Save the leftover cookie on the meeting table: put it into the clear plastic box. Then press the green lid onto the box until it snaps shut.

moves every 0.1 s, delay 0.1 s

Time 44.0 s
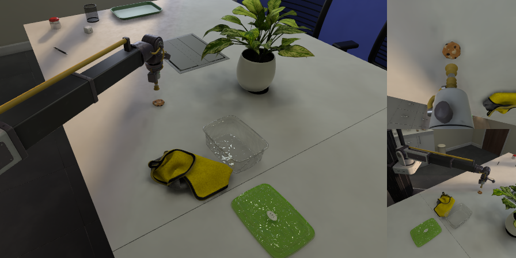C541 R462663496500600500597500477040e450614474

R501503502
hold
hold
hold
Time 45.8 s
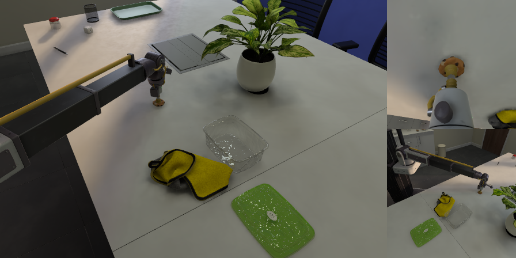C541 R462680497500600500597500477000e450630475

R500484500
R500468500
R500457499
R500454500
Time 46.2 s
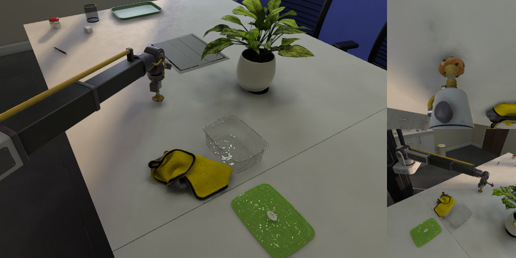C541 R463672497500600500597500477000e450624475

R500459500
R500472500
R500484500
hold
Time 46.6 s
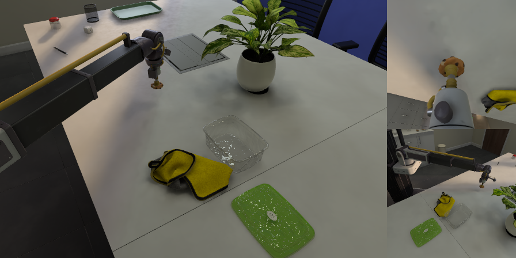C541 R462657497500600500597500477000e450610475

hold
hold
R507498493
R516495484
R527492472
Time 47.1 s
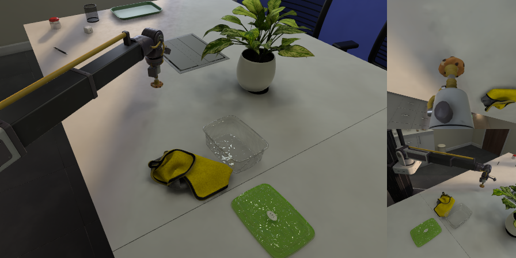C541 R463656496500600500597500477000e451609475

R535491465
R540491460
R542491458
R541492458
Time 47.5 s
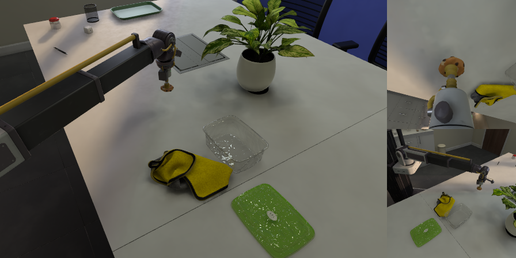C541 R476653484500600500597500477000e462606463

R542493457
R542495457
R543496457
R542498458
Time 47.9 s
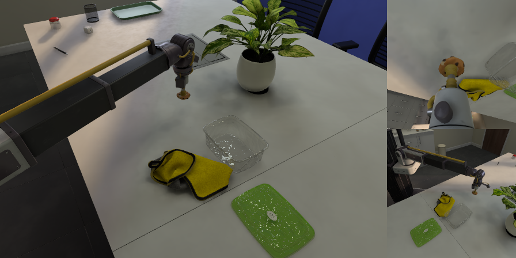C541 R493650467500600500597500477000e477604448

R542500457
R542501457
R542502457
R542504457
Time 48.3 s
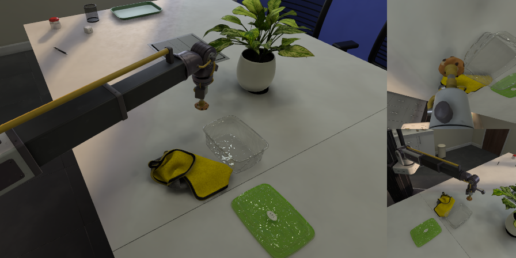C541 R510650450500600500597500477000e492603433

R541505458
R540506460
R536506464
R527505473
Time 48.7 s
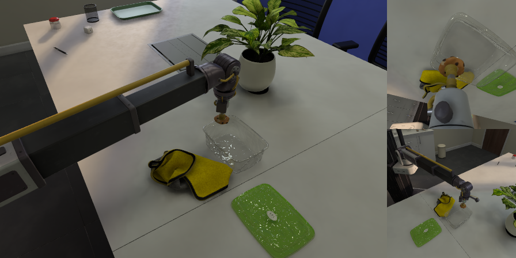C541 R527652434500600500597500477000e507605419

R517503483
R510502490
R506501494
hold
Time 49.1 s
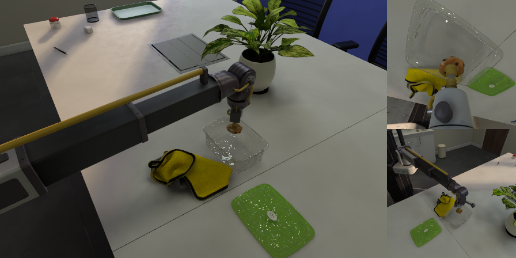C541 R535653426500600500597500477000e515606411

hold
hold
R500509500
R500520500
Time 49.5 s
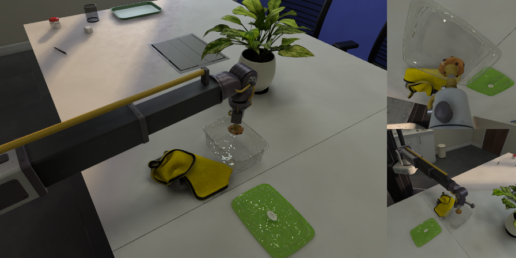C541 R536653425500600500597500477000e515606411

R500535500
R500543500
R500544500
R500539500
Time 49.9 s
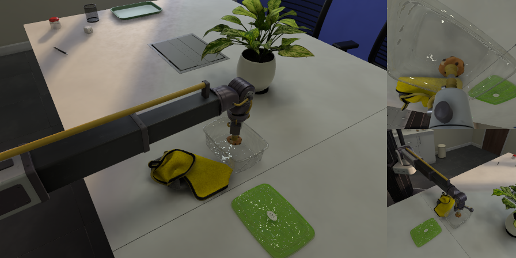C541 R536667425500600500597500477000e515617411

R500528500
R500517500
R500509500
R500505500500500500530
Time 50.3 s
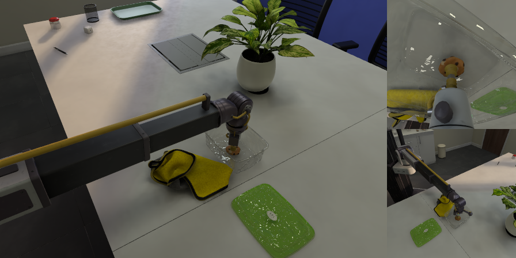C541 R536678425500600500597500477000e515627411

R500503500
hold
R500500500
hold
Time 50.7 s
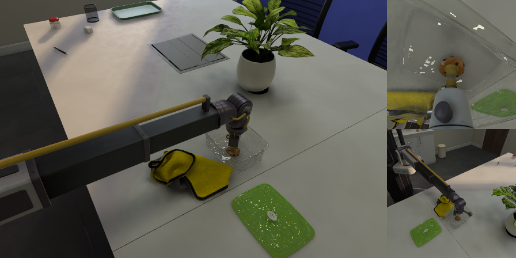C541 R536679425500600500597500477040e515629411

hold
R500494500
R500486500
R500472499
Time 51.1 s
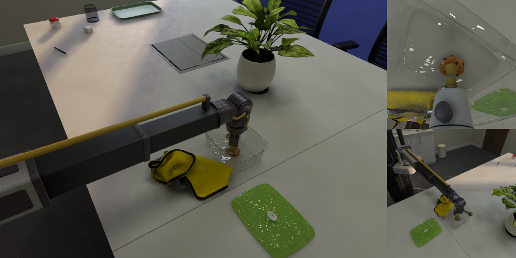C541 R536677425500600500597500477040e515628411

R501461497
R503452490
R506450482
R510457468
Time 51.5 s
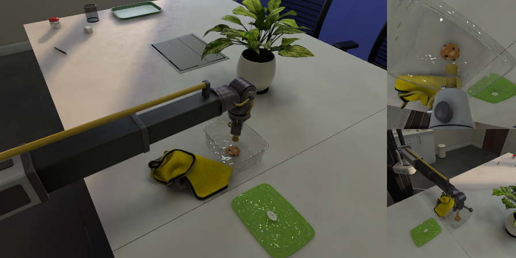C541 R536661423500600500597500477040e515616410

R513469458
R515483449
R517492446
R518497443
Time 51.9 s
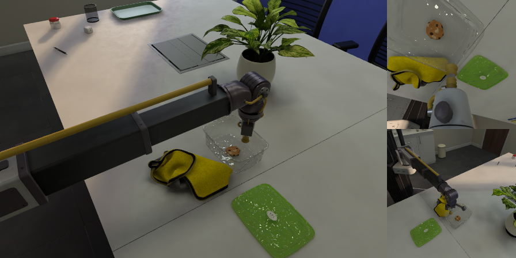C541 R542650406500600500597500477040e520604396

R517500444
R517501445
R517504444
R517510446
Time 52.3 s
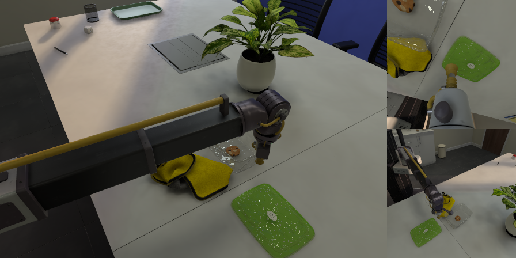C541 R549650383500600500597500477040e526603376

R515518449
R513526456
R511529467
R507525480
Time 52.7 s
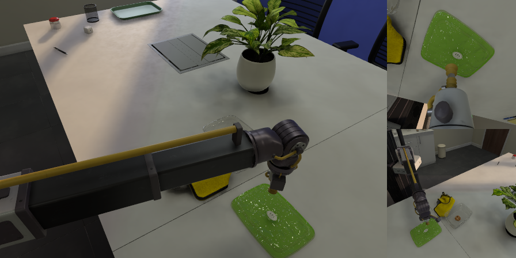C541 R555658364500600500597500477040e531609358

R504518488
R501510495
R500506498
R500502499
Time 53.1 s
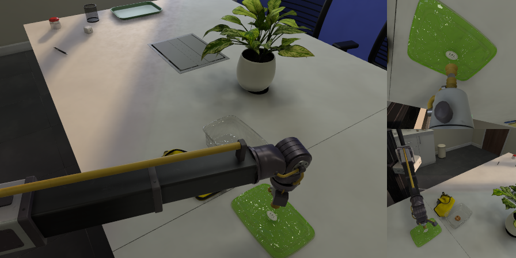C541 R557665360500600500597500477040e533616353

hold
hold
hold
R500508500
R500517500
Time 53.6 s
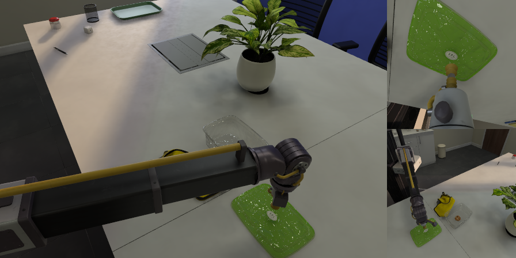C541 R557665360500600500597500477040e533617353

R500526500
R500528500
R500524500
R500516500500500500460
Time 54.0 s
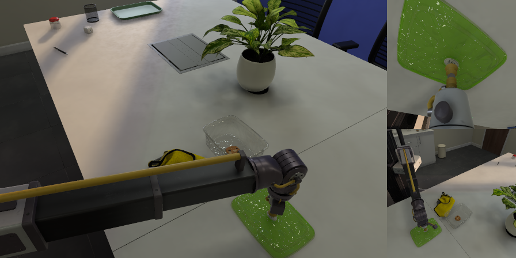C541 R557675360500600500597500477040e533624353

R500509500
R500505500
hold
hold
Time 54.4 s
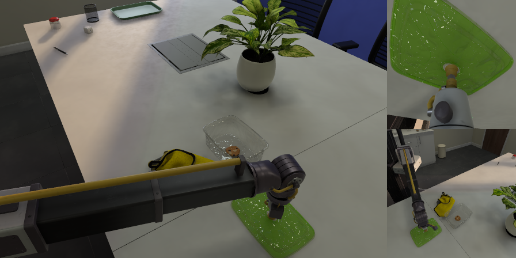C541 R557678360500600500597500477000e533628353

R500496500
R500489500
R500477500
R500468500
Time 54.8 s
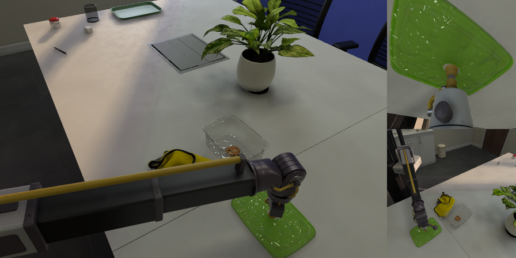C541 R557676360500600500597500477000e533627353

R500460500
R500456500
R500461500
R500471500
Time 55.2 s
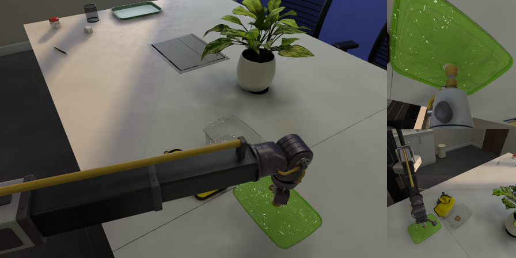C541 R557660360500600500597500477000e533614353

R500482500
R500491500
R500497501
hold
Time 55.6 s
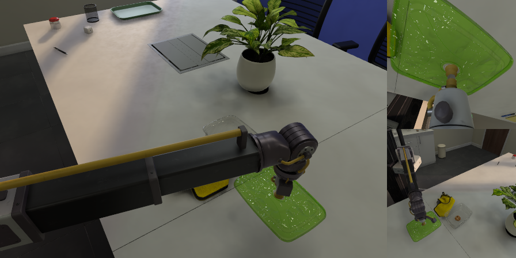C541 R557654360500600500597500477000e533607353

hold
hold
R497497509
R493495521
R488492538
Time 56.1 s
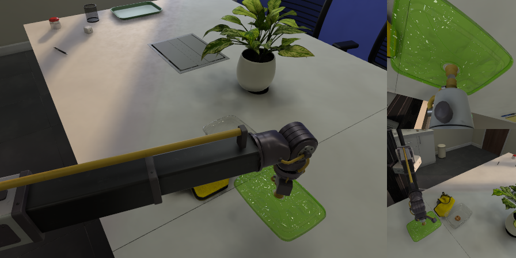C541 R557653361500600500597500477000e533606353

R485491549500499500500
R483490556
R482492558
R482494558
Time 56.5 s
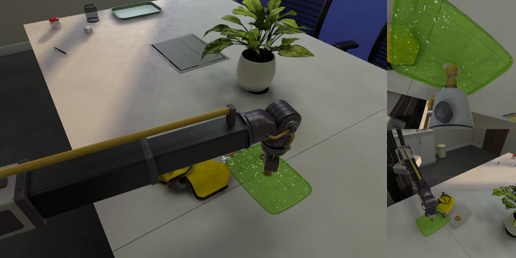C541 R551650378500600500598500478000e528603369

R482497559501499500500
R482499559
R482501558
R482502555500499500500
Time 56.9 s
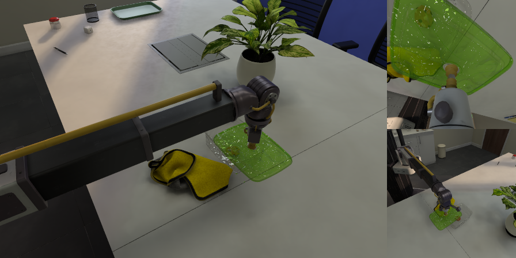C541 R543648401500600500598500479000e521602390

R484503550
R488504537
R493503525
R496502514
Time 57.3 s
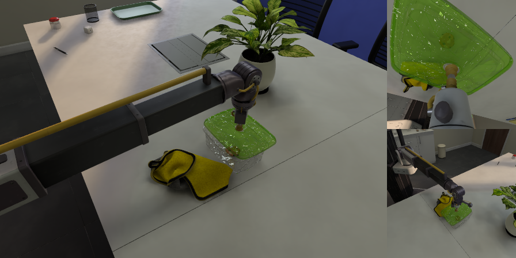C541 R537649421500600500598500480000e516603407

R498501507
R499500502
hold
hold
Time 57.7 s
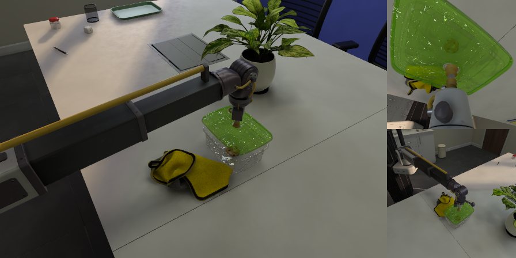C541 R536650425500600500598500480000e515603411

hold
R500507500
R500515500
R500521500
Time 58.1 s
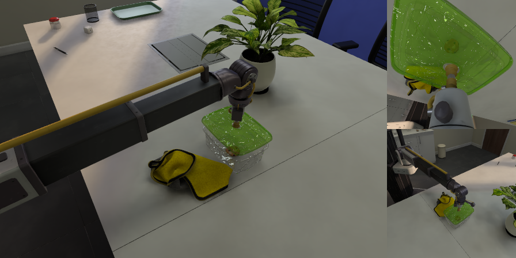C541 R535651425500600500598500480000e515604411

R500521500
R500517500
R500513500
R500507500
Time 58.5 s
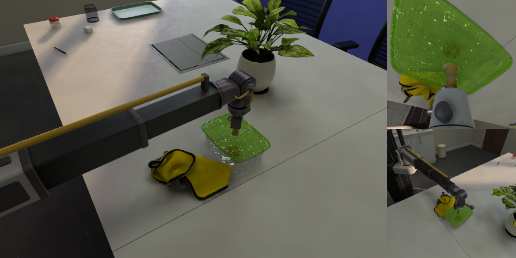C541 R536659425500600500598500480000e515611411

R500505500
R500503500
hold
hold
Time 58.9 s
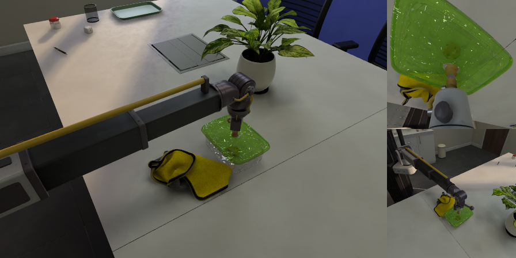C541 R535661425500600500598500480000e515613411

R500506500
R500510500
R500515500
R500519500
R500519500
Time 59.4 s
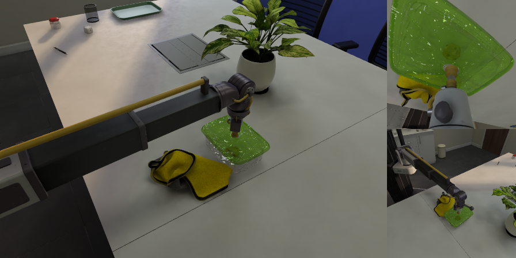C541 R535662425501600500598499480000e515614411

R500517500
R500516499
hold
R500511500
R500505500
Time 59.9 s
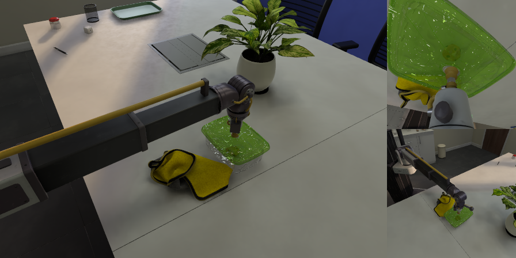C541 R535663425501600500598499480000e515615411

R500499500
R500494500
R500492500
R500492499
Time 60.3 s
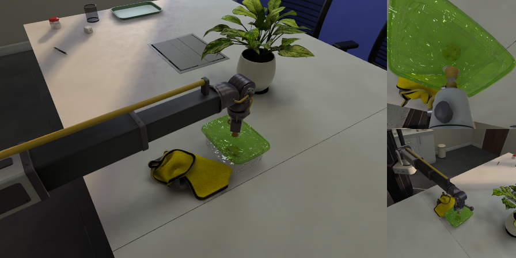C541 R536662425500600500598500480000e515614411

hold
hold
hold
R500503500
R500506500
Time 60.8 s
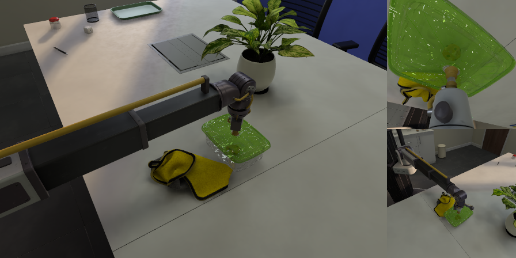C541 R536660425500600500598500480000e515612410

R500507500
R500505500500500500530
hold
hold
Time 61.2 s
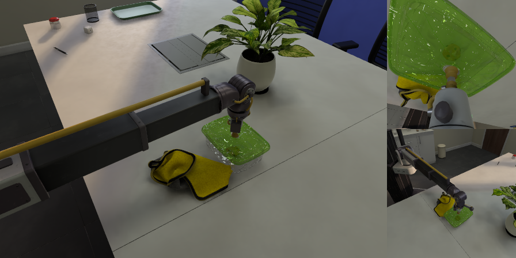C541 R536662425500600500598500480000e515614410

hold
hold
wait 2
R500498500
R500492500
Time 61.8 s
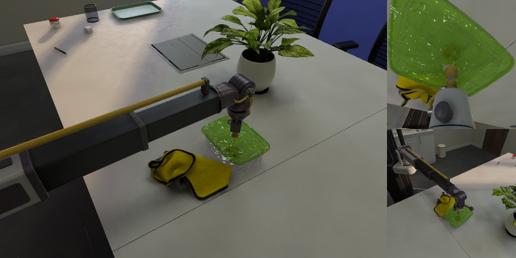C541 R536662425500600500598500480040e515614410

R500482500
R500471500
R500457500
R500449500
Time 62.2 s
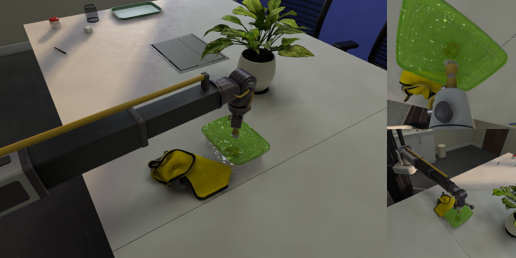C541 R536656425500600500598500480040e515608410

R500452500
R500461500
R500475500
R500486501
